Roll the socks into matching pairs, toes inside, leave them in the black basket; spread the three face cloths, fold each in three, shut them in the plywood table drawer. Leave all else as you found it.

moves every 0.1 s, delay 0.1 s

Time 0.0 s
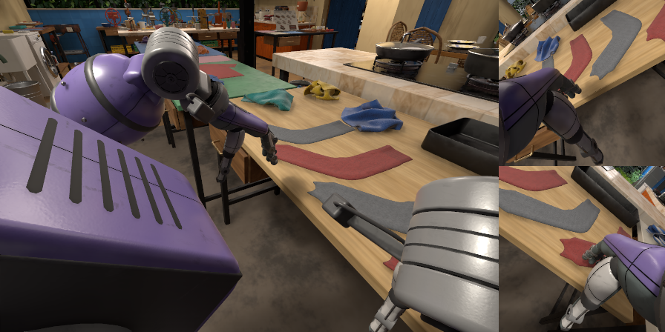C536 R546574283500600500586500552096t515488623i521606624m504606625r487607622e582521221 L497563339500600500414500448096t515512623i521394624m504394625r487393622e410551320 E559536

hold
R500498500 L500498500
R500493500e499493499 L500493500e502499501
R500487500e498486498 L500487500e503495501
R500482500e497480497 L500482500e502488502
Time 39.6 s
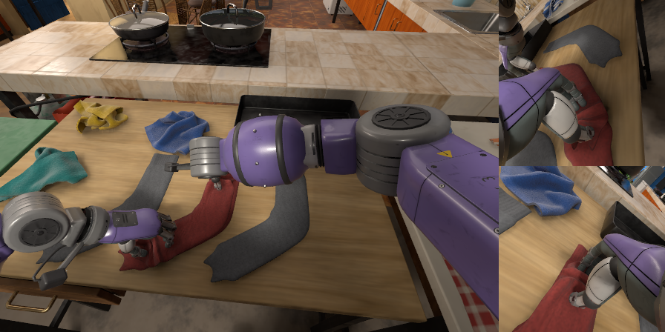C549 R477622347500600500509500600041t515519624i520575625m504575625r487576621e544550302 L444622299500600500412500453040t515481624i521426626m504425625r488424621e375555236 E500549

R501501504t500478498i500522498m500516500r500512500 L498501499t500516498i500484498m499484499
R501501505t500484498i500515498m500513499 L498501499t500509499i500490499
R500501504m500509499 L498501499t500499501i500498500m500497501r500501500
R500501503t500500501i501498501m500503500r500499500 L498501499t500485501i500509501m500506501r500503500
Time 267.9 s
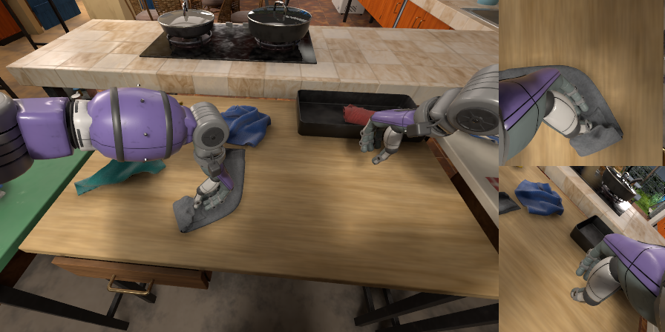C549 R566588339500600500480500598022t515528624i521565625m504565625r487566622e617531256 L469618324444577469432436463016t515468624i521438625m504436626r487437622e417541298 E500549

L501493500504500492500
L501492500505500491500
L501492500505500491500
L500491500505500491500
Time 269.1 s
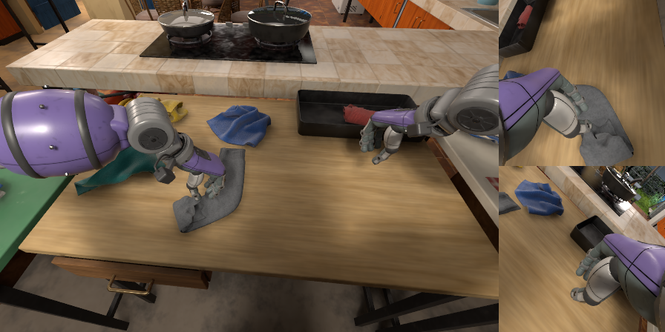C549 R566588339500600500480500598022t515528624i521565625m504565625r487566622e617531256 L470608325480597490414478453016t515468624i521438625m504437625r487437622e396539284 E500549

L493495497505500490500
L492496495505500490500
L491497495505500491500
L491497495504500491500
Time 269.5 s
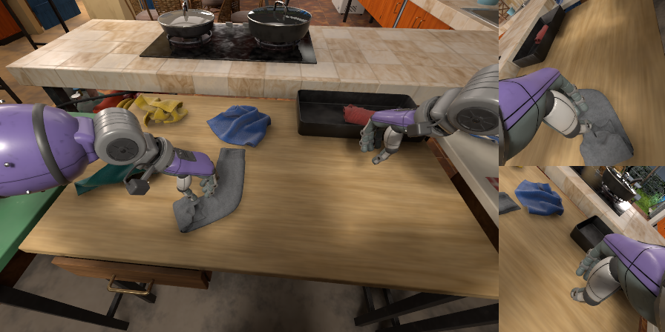C549 R566588339500600500480500598022t515528624i521565625m504565625r487566622e617531256 L468606323495600498412495452016t515468624i521438625m504437625r487437622e388540275 E500549

L491497495504500491500
L491498495504500492500
L491499495504500493500
L491499495503500494500
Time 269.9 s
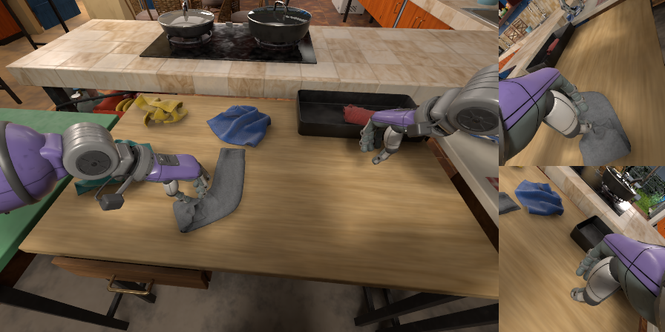C549 R566588339500600500480500598022t515528624i521565625m504565625r487566622e617531256 L464605322508600504412509453016t515468624i521438625m504437625r487437622e382541266 E500549

L492499496503500494500
L493499496503500495500
L496500498
hold
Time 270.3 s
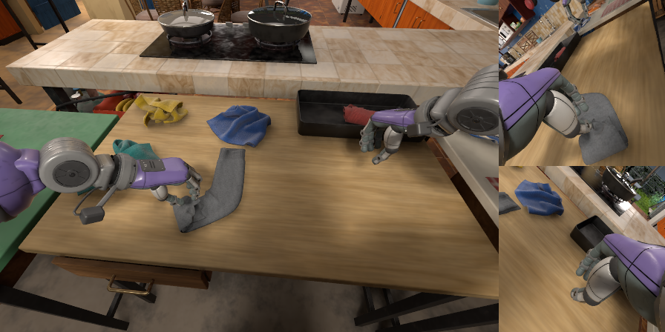C549 R566588339500600500480500598022t515528624i521565625m504565625r487566622e617531256 L461604320517598509414519453016t515468624i521438625m504437625r487437622e378541259 E500549

hold
L497502499500500499500t500507500i500494500m500494500r500494500
L493503497501501498500t500509500i500491500m500492500r500491500
L491504496501501497500
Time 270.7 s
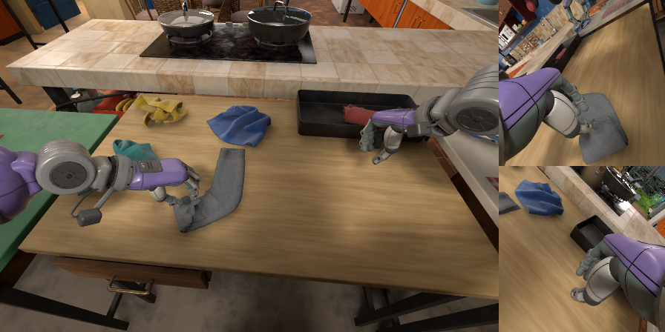C549 R566588339500600500480500598022t515528624i521565625m504565625r487566622e617531256 L460605320518598509414520453019t515470624i521437625m504436625r487436622e378541258 E500549

L491505497501501497500
L491507497501502497500i500499500
L492507497501502497500
L492508497501502497500
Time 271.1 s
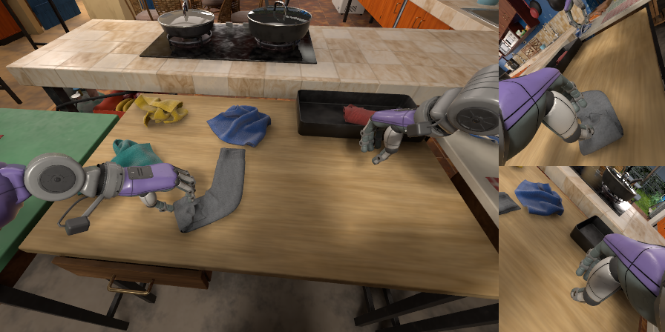C549 R566588339500600500480500598022t515528624i521565625m504565625r487566622e617531256 L457607318522597511414525456033t515477624i521429625m504429625r487428622e376541254 E500549

L492509497502502497500
L493510497502502497500
L494510498502501496500
L496511499502502496500
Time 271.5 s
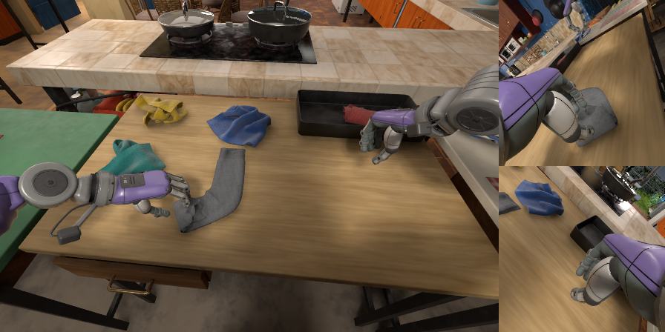C549 R566588339500600500480500598022t515528624i521565625m504565625r487566622e617531256 L454611317527595512414530459033t515477624i521429625m504429625r487428622e375543251 E500549

L497511499502502496500
L499512500502501497500
L500513500501501498500
L503513501500501500500e503505505
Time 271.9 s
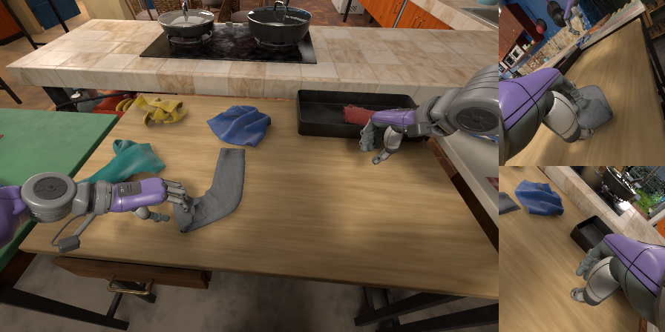C549 R566588339500600500480500598022t515528624i521565625m504565625r487566622e617531256 L452616317533593514415536461033t515477624i521429625m504429625r487428622e376547250 E500549

L504512502499500502500e504502509
L504508502499500503500
L503504501498500504500
L502501501498500505500
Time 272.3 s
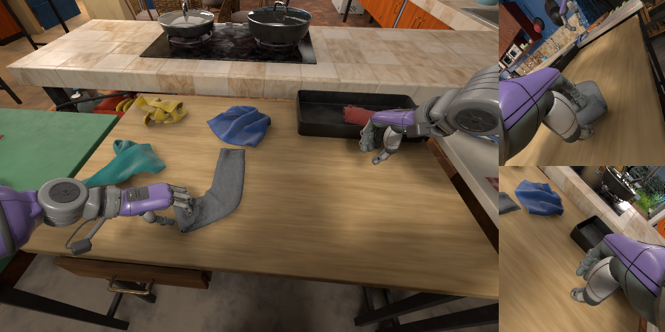C549 R566588339500600500480500598022t515528624i521565625m504565625r487566622e617531256 L454621317532594513414534462033t515477624i521429625m504429625r487428622e377549253 E500549

L502502501498500505500
L502502501498500504500
L502501500498500504500
L501501500499500503500t499500501
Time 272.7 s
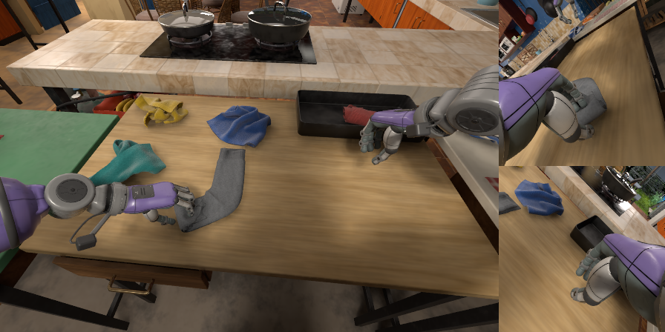C549 R566588339500600500480500598022t515528624i521565625m504565625r487566622e617531256 L454621318525596510412527461033t515477624i521429625m504429625r487428622e378547256 E500549

L501501501499500503500
L501501501499500503500
L501501501499500503500t499501500
L500501500499500503500
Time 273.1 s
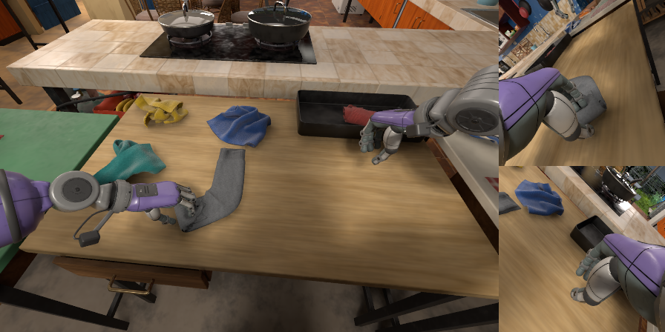C549 R566588339500600500480500598022t515528624i521565625m504565625r487566622e617531256 L454621318520598509411522460033t515477625i521429625m504429625r487428622e379545258 E500549

L500501500499500502500
L500501500499500501500
hold
Lt500502500
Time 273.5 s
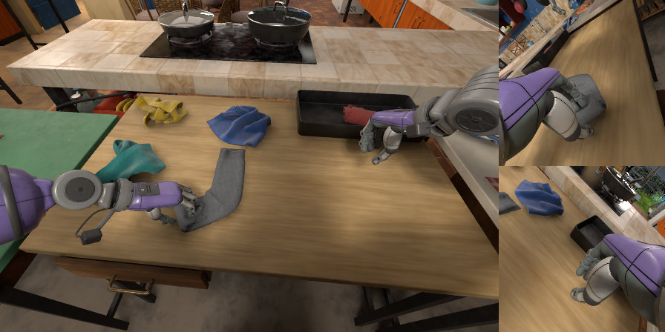C549 R566588339500600500480500598022t515528624i521565625m504565625r487566622e617531256 L454622318517598507410518460032t515477625i521429625m504429625r487428622e379545260 E500549

Lm500500501
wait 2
Lm500499500
hold
Lt500498500i500503500m500503500r500503500
L501501500501500499500t500495500i500505500m500505500r500505500
L502501501501500498500m500505500r500505500
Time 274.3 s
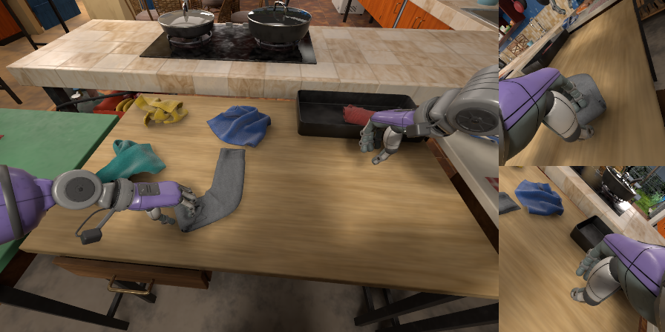C549 R566588339500600500480500598022t515528624i521565625m504565625r487566622e617531256 L454622318517598507410518460031t515477624i521430625m504431626r487430622e379545260 E500549

L502500501501500497500t500495500i500505500m500506500r500505500
L502501501502500496500t500495500i500505500m500506500r500505500
L502501501502500496500i500505500m500506500r500505500
L502501501502500495500t500496500i500506500m500506500r500505500
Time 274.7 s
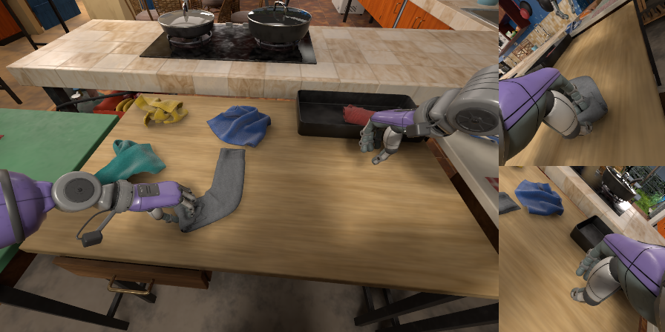C549 R566588339500600500480500598022t515528624i521565625m504565625r487566622e617531256 L456622318522597510411524461019t515470624i521436626m504437626r487437622e379546259 E500549

L502501501502500495500t500495500i500506500m500506500r500505500
L502501500503500494500t500495500i500506500r500505500
L502501500503500492500t500495500
L501502501504500490500t501495499i500504499m500503499r500506500
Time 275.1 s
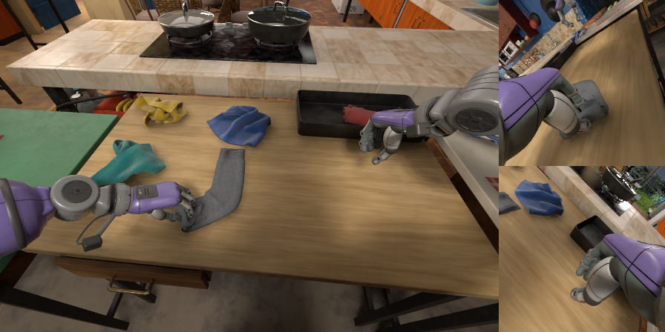C549 R566588339500600500480500598022t515528624i521565625m504565625r487566622e617531256 L457621318530594513414533462009t515466625i521442626m504443626r487443622e379549256 E500549

L501502500505501488500t501489497i500507498m500505498r500507500
L501503500506500487500t501486496i499509497m500506498r500507500
L501502501504499491500t501489496i499508497
Lt501491497i499506498
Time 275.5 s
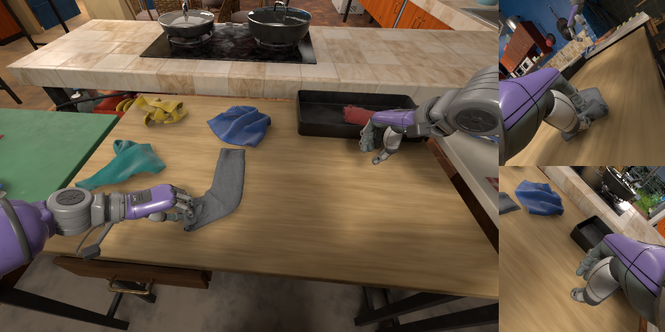C549 R566588339500600500480500598022t515528624i521565625m504565625r487566622e617531256 L457622319546587519421550465004t515463624i521444626m503444626r487450622e379558250 E500549

Lt501494498m501504498
Lt500495499i500504499
Lt500496499m501503499
Lt500497499i500504499m500503499
Li500503499
Lt500498500
hold
Lm500502499
hold
Lm500503499r501501499
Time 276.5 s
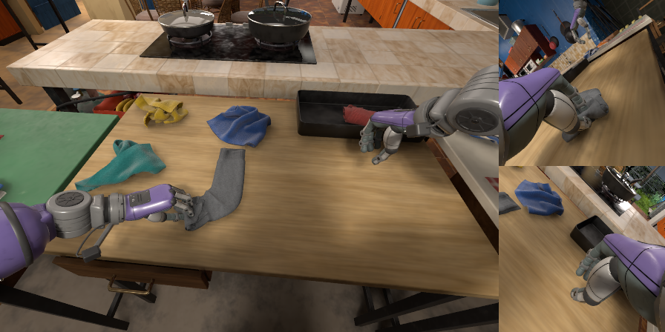C549 R566588339500600500480500598022t515528624i521565625m504565625r487566622e617531256 L457621319547586520422551465005t515464625i521443626m504445626r487451622e379559249 E500549

hold
L500501500500500501500
L500501500499500503500r500501500
L501500500499500504500e500499502
L501500500498500504500e500499501
L501499500498500504500
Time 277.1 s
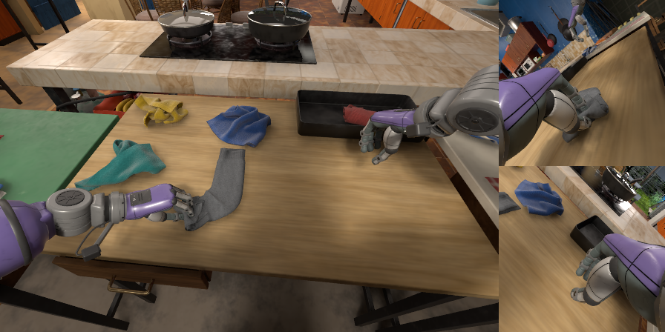C549 R566588339500600500480500598022t515528624i521565625m504565625r487566622e617531256 L457621319544588519420548464005t515464625i521443626m503445626r488451622e379558249 E500549

L500499501498501505500
L501499500498501505500
L501498500498500505500
L501498500497500506500
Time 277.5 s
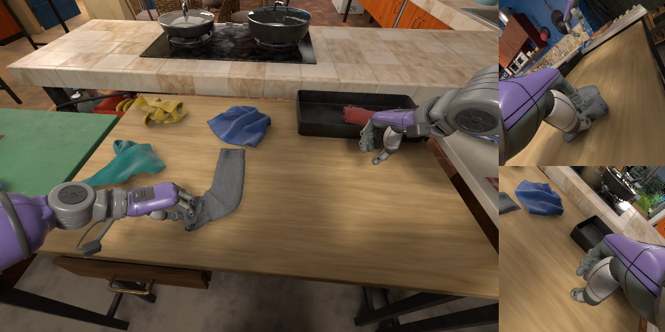C549 R566588339500600500480500598022t515528624i521565625m504565625r487566622e617531256 L458621319538591516416541464006t515465625i521444626m503445626r488452622e379556252 E500549

L500498501497500506500
L501498501498500506500
L501498500498500506500
L501498500497500506500
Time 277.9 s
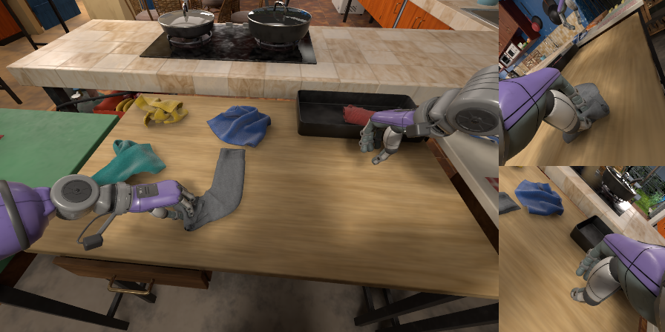C549 R566588339500600500480500598022t515528624i521565625m504565625r487566622e617531256 L458620319530595513413532462006t515465625i521444626m503446626r488452622e379551255 E500549

L501498500497500506500
L501498500497500506500
L501498500497500506500
L501498501497500507500
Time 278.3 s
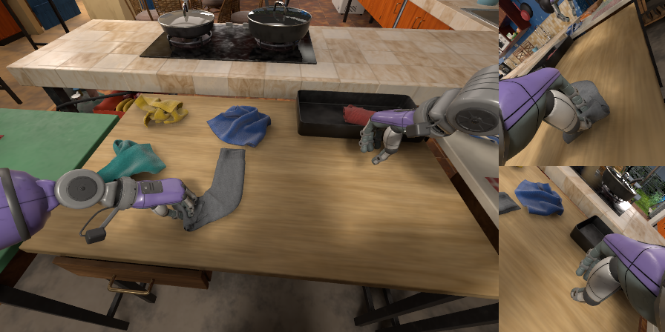C549 R566588339500600500480500598022t515528624i521565625m504565625r487566622e617531256 L458620319520598508411521461006t515465625i521444626m504446626r488452622e379547259 E500549

L501498501497500507500e503491511
L501497501497500507500
L501497500497500507500
L501498500497500507500
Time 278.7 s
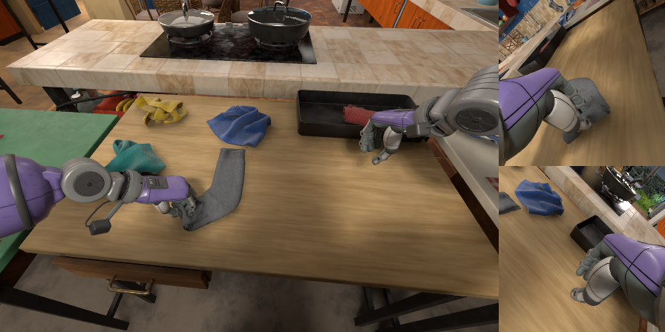C549 R566588339500600500480500598022t515528624i521565625m504565625r487566622e617531256 L458619319510599505409511460006t515465625i521444626m504446626r488452622e380545263 E500549

L502498501497500508500
L502498501496500508500
L502497501496500508500
L502497501496499507500
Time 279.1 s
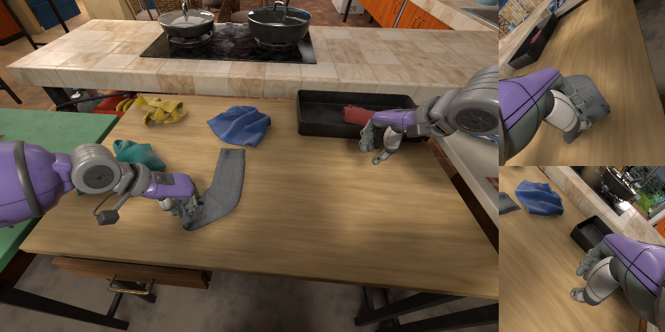C549 R566588339500600500480500598022t515528624i521565625m504565625r487566622e617531256 L458618319499600500408499460006t515466625i521444626m504446626r488452622e383543267 E500549

L502497501497499507500
L502498501497500508500
L502498501496500508500
L502498501496499508500
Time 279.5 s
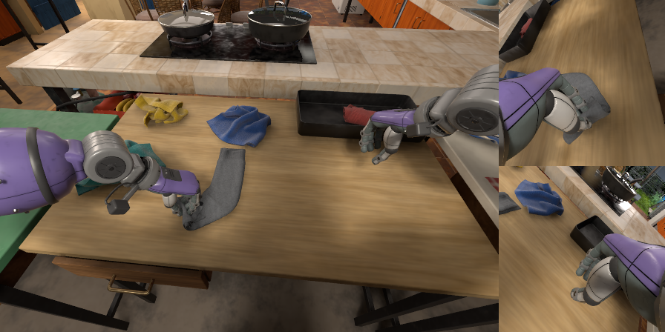C549 R566588339501600500480500598022t515528624i521565625m504565625r487566622e617531256 L458617319488599494410487459005t515466625i521444626m504446626r488452622e386542272 E500549

L503497501497499508500
L503498501497499508500
L503498502496500508500
L503498502496500507500
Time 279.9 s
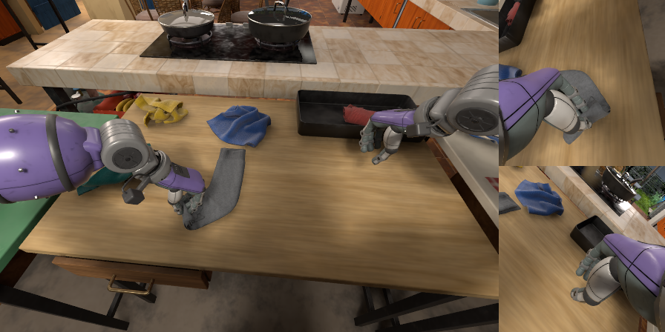C549 R566588339501600500480500598022t515528624i521565625m504565625r487566622e617531256 L459616319476596489413473459005t515466625i521444626m504446626r488452622e390541277 E500549

L503499501496499508500
L503499501497499508500
L503499502497500508500
L503500502496499507500
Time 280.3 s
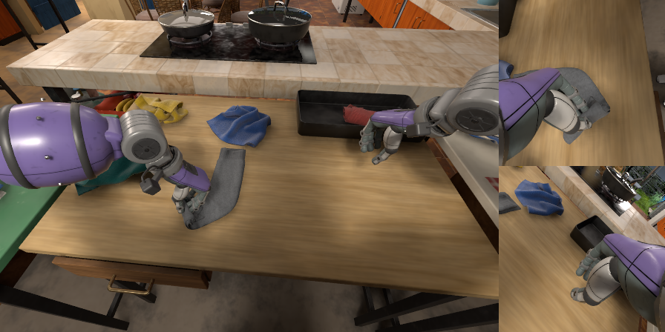C549 R566588339501600500480500598022t515528624i521565625m504565625r487566622e617531256 L460615320465592483417461460005t515466625i521444626m504446626r488452622e395540283 E500549

L503500502496498507500e514495513
L502500502496498507500
L503499501496499507500
L503500501497499507500
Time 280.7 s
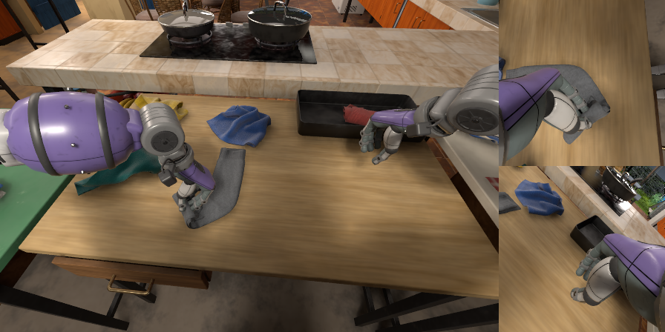C549 R566588339500600500480500598022t515528624i521565625m504565625r487566622e617531256 L460614320456587477423450461005t515466625i521444626m504446626r488452622e401539288 E500549

L503500502497498507500
L503500502496498507500
L504500502496499507500
L504501502497499506500
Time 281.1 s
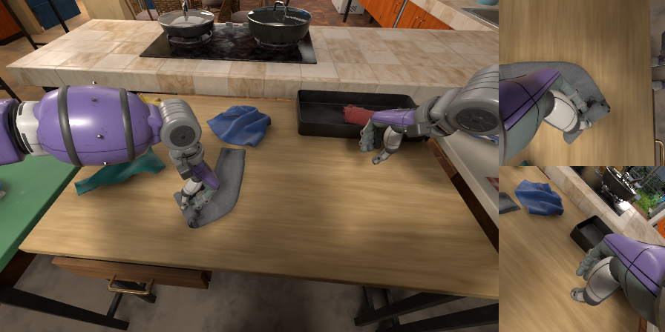C549 R566588339501600500480500598022t515528624i521565625m504565625r487566622e617531256 L461614321447580471429440463005t515466625i521444626m504446626r488452622e407538293 E500549

L504501502497498506500
L504501502497498506500
L505500503497499506500
L504500503497499506500
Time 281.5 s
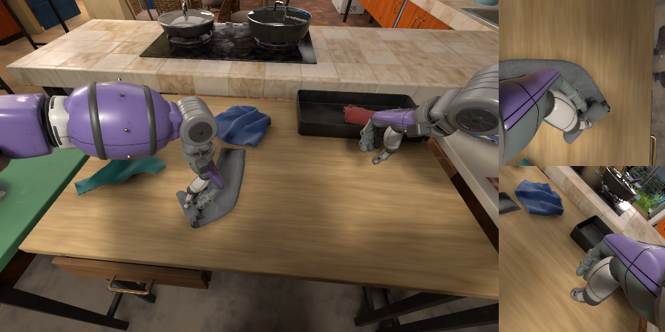C549 R566588339501600500480500598022t515528624i521565625m504565625r487566622e617531256 L463614322441573466436432464005t515466625i521445626m504446626r488452622e414539297 E500549

L505501503497499506500
L506501503497498505500
L507501504498496504500
L508503505498496503500
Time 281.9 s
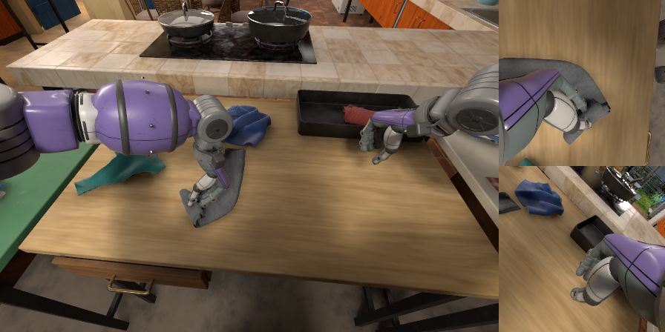C549 R566588339501600500480500598022t515528624i521565625m504565625r487566622e617531256 L465614323436566461443425466005t515466625i521445626m504446626r488452622e421539300 E500549

L510504506498496503500
L510504506498496503500
L510504506499496502500
L510505505499497502500
